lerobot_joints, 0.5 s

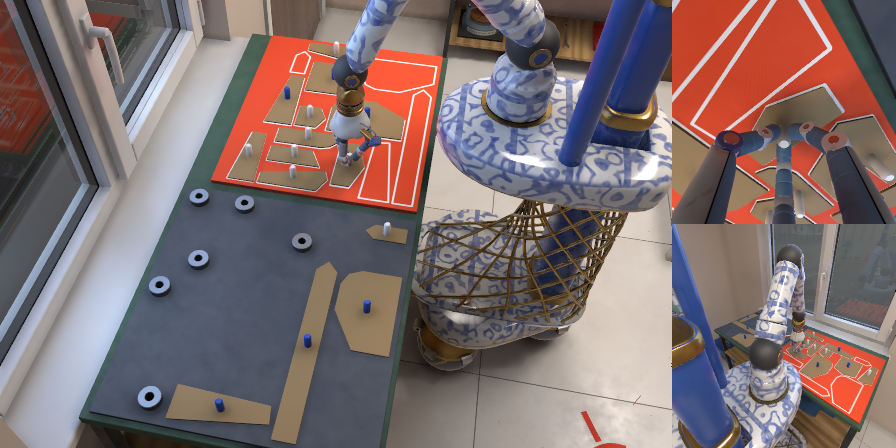R joints -20 36 0 121 3 24 -3, 422 131 42, -1 1 -100, 94 34 -1, 10, tips 0 -13 146, 11 6 146, -11 6 146. Torso joints 520. Base. Camera 227 1268 1233, 12 -61 -78, -98 -20 0
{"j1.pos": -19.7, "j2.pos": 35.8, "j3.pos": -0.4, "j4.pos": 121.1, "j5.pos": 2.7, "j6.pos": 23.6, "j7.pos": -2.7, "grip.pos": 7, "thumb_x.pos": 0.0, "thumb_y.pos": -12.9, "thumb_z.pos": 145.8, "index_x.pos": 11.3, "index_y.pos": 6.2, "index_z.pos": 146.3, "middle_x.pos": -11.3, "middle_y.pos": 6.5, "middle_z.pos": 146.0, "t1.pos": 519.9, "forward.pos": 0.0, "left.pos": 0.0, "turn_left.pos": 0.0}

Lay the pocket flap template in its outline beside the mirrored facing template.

{"j1.pos": -19.9, "j2.pos": 33.5, "j3.pos": -0.5, "j4.pos": 121.2, "j5.pos": 2.6, "j6.pos": 25.7, "j7.pos": -2.5, "grip.pos": 20, "thumb_x.pos": 0.0, "thumb_y.pos": -22.4, "thumb_z.pos": 146.0, "index_x.pos": 20.5, "index_y.pos": 11.5, "index_z.pos": 146.7, "middle_x.pos": -19.1, "middle_y.pos": 11.6, "middle_z.pos": 146.2, "t1.pos": 519.9, "forward.pos": 0.0, "left.pos": 0.0, "turn_left.pos": 0.0}
